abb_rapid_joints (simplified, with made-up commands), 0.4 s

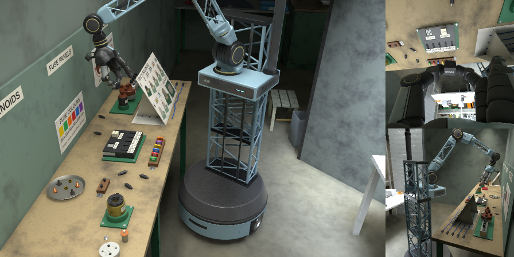R joints 12 31 -24 93 22 74 118, 636 -272 313, -10 26 -96, -95 -31 1, 21, tips 0 -23 175, 30 103 174, 0 21 177, -30 95 176. Torso joints 575. Camera 1707 895 1003, -71 -48 -52, -57 82 2
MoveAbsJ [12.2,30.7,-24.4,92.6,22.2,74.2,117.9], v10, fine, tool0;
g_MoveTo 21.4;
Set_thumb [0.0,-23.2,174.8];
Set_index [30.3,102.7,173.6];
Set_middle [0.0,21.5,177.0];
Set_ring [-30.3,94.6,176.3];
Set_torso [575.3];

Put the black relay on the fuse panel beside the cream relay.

MoveAbsJ [11.3,40.6,-20.6,87.8,23.7,69.1,113.3], v300, fine, tool0;
g_MoveTo 6.5;
Set_thumb [0.0,-2.6,166.3];
Set_index [30.3,107.5,170.3];
Set_middle [0.0,-9.9,162.4];
Set_ring [-30.3,94.7,176.2];
